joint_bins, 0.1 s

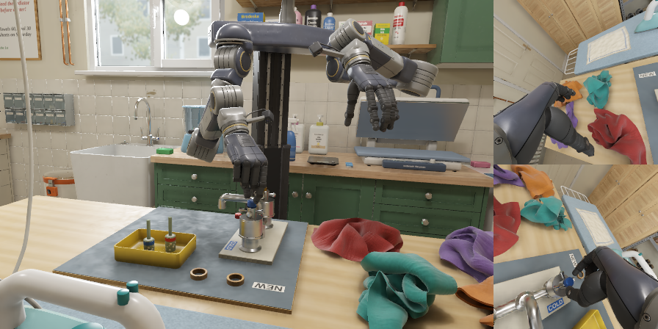R joints 50 29 -45 96 28 -79 -9, 530 -272 147, 0 0 -100, 98 20 0, 13, tips 15 27 124, 15 65 125, 6 45 63, -10 42 56, -22 42 51. L joints 10 82 -73 87 45 -93 68, 546 -16 309, 0 0 -100, -100 0 0, 96, tips 15 12 123, 21 -106 124, 4 -106 125, -13 -107 122, -28 -104 102. Torso joints 720. Base. Camera 1223 -492 352, -94 28 -18, 28 96 3

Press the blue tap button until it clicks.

124 133 129 123 129 129 130 34 128 130 128 128 128 128 128 126 132 128 129 131 128 127 129 128 128 128 128 128 128 128 255 128 128 128 128 128 128 128 128 128 128 128 128 128 128 128 128 128 128 128
